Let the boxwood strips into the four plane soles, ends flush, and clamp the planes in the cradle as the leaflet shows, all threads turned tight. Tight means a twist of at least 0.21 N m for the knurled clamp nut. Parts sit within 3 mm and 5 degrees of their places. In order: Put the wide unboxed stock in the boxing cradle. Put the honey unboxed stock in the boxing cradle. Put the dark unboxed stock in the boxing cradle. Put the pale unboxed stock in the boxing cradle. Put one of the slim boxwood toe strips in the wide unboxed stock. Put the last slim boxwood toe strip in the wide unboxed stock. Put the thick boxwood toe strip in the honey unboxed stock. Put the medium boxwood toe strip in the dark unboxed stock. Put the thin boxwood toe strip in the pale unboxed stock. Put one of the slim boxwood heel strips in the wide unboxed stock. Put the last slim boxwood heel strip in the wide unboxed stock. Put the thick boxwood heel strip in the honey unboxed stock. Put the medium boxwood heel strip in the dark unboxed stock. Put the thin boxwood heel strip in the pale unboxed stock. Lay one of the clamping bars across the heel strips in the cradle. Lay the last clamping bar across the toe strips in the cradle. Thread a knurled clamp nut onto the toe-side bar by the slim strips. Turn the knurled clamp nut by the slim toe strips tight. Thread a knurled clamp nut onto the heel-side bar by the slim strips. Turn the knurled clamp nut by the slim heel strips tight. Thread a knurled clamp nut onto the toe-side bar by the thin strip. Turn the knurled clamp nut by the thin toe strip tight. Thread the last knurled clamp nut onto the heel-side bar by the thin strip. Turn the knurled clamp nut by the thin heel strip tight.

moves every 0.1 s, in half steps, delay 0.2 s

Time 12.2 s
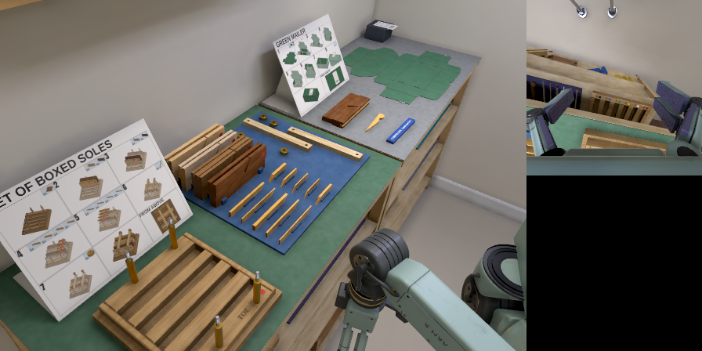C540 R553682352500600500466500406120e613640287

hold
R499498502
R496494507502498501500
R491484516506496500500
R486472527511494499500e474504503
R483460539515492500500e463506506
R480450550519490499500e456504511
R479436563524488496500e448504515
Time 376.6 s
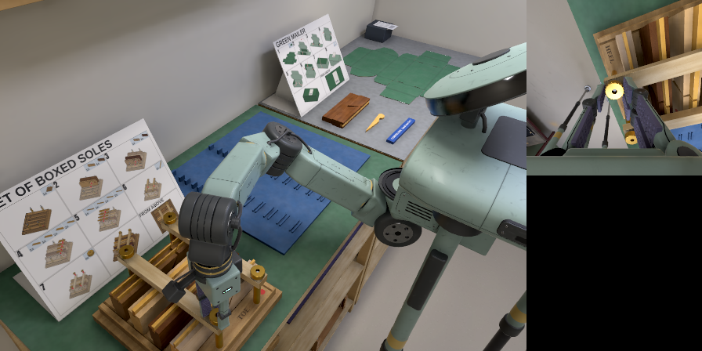C540 R488662351501600500449500586029e514628432

R498500499502616501500
R498500499499614502500e500500500
R498500499499612502500e500500500
R498500499500614500500e498504499
R498500501500614500500e500498500
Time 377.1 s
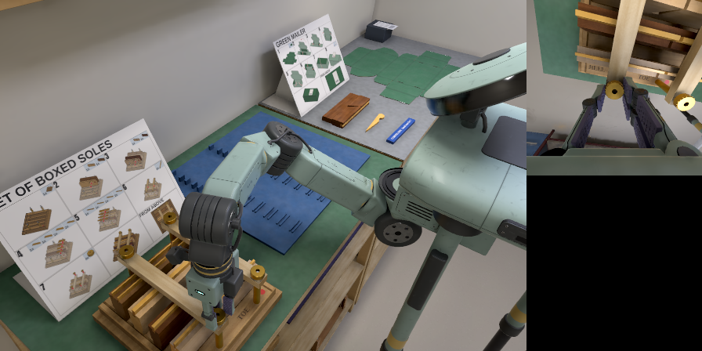C540 R488662351500600500550500587029e514628432

R498500501502616501500
R498500501502606501500
R498500499500570500500
hold
hold
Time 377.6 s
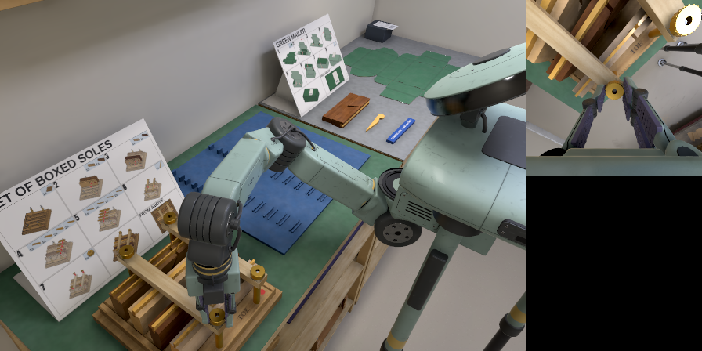C540 R488662351501600500600499507029e515625433

hold
R498500499499500502510
R498500499499500502508
hold
hold
hold
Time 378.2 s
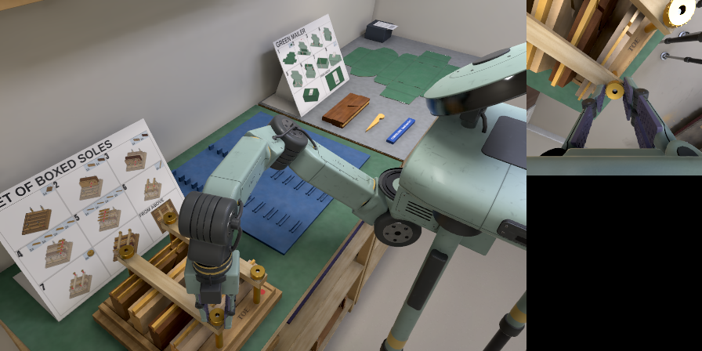C540 R487662351500600500600500501032e516624433

hold
R502500501501476498500
R502500501501436498500e485524496
R500500500500406500500
R500502500500396500500
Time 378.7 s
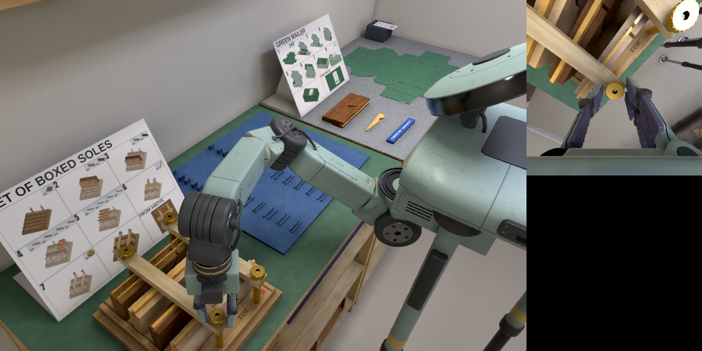C540 R488662351501600500599499514037e516625433

R500500500500394500500
R500500500500396500500
R500500500500392500500
R501500498500392500500e484530489
R501500498500396500500
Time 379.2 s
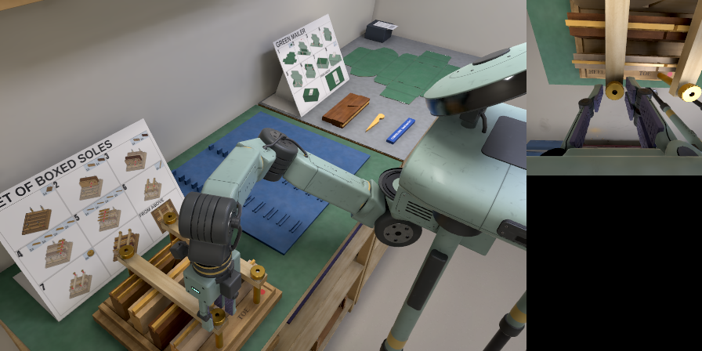C540 R488662351500600500546500589037e512632432

R500502500500394500500
R501502502500394500500e498502499
R502500501500392500500
R500498500500394500500
R500500500501394498500e502496501
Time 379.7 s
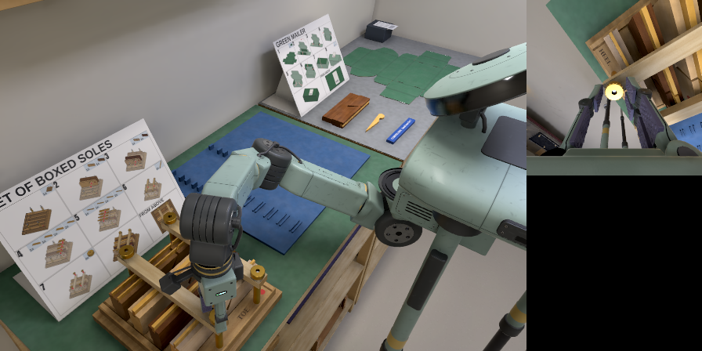C540 R488662351500600500453500588037e509637430

R500502500501396498500
R500500500500396500500e502496501
R500500500500392500500e503494503
R499500502500394500500
R500498500500394500500e501498502
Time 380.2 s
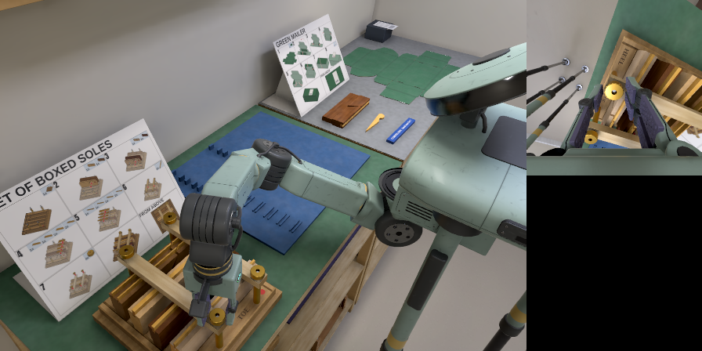C540 R488662351500600500401500511037e509638430

R500500500501396498500e502496501
R500500500501394498500
R500500500500394500500e500502500
R500500500500394500500e501498502
R500500500500392500500
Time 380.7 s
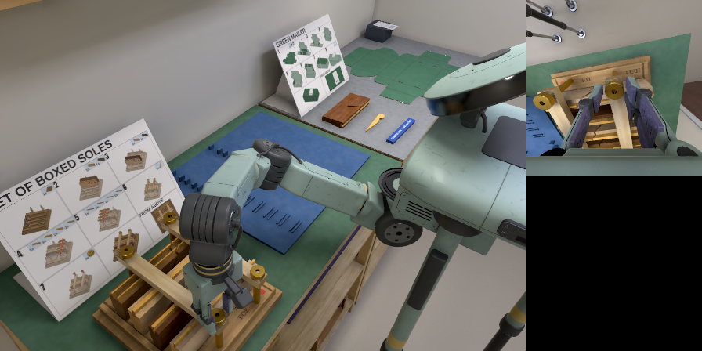C540 R488662351500600500435501424037e509638430

R500500500499394498500e501496502
R498502499501396498500
R499500502500418500500
R500500500500458500500
hold
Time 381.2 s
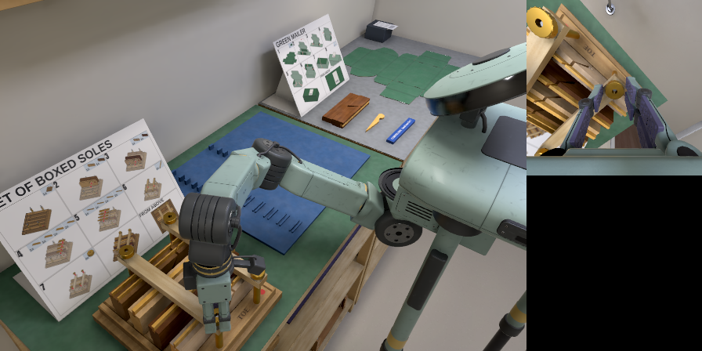C540 R488662351500600500524500403037e509637430

hold
R500500500500500500481
hold
hold
hold
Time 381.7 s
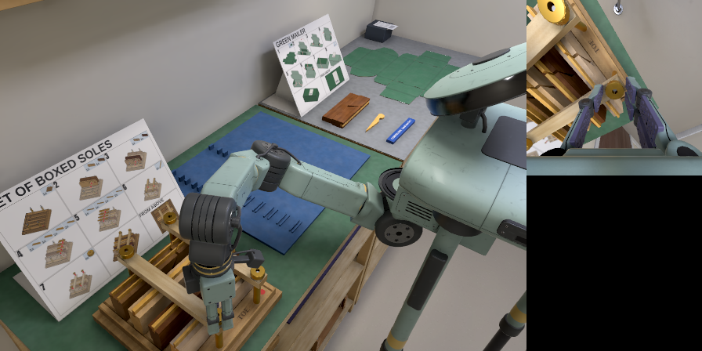C540 R488662351500600500535500406035e508639430

hold
hold
R500500500500526500500
R500500500500570500500
R500500500500602500500
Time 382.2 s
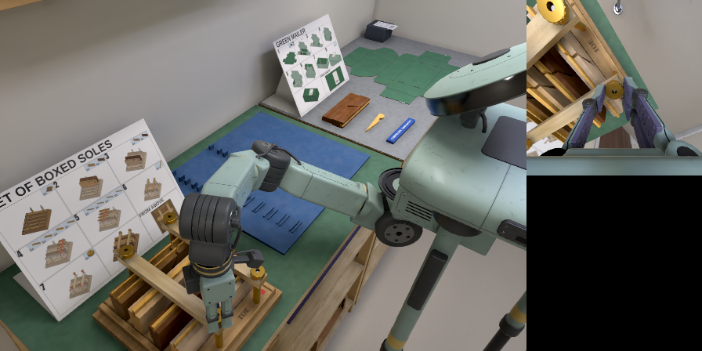C540 R488662351500600500533500406029e508639430

R500500500499612502500
R500500500501614502500
R500500500502614501500
R500500500500616500500
R501500498500616500500
